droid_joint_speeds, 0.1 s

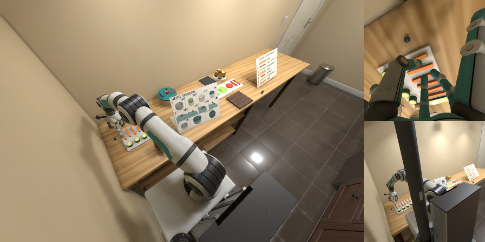R joints -15 67 54 2 58 92, 749 194 945, 1 3 -100, 20 -98 -3, 28, tips 0 -22 146, 113 -37 129, 13 18 147, -13 18 146, -113 -36 129. Torso joints 800. Base. Camera 5 144 1740, 50 -36 -79, -59 -81 0

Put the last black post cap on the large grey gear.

[-0.24, 0.14, -0.02, 0.06, -0.12, 0.90, 0.82, 0.000, 0.000, 0.000, 0.000, 0.000, 0.000, 0.000, 0.000, 0.000, 0.000, 0.000, 0.000, 0.000, 0.000, 0.000, 0.000, 0.000, 0.000, 0.00]
